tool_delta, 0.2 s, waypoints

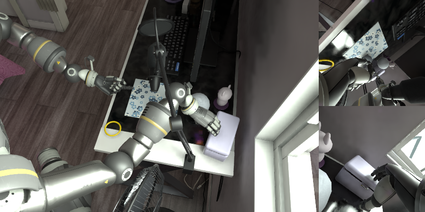R 186 868 433, 22 97 -10, 87 -24 -43, 66, tips 12 -2 104, 18 80 105, 3 75 106, -10 81 102, -23 82 89. L -131 803 589, 90 -40 -16, -38 -92 10, 0, tips 28 -66 79, 24 -92 102, 4 -34 54, -8 -32 49, -19 -31 46. Camera 957, 0 86 51, 100 0 0

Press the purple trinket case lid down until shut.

R499504510503499500502t500500500i500500500m500504500r500500500l500500500 L500498502500500500500t500500500i500501501m500500500r500500500l500500500
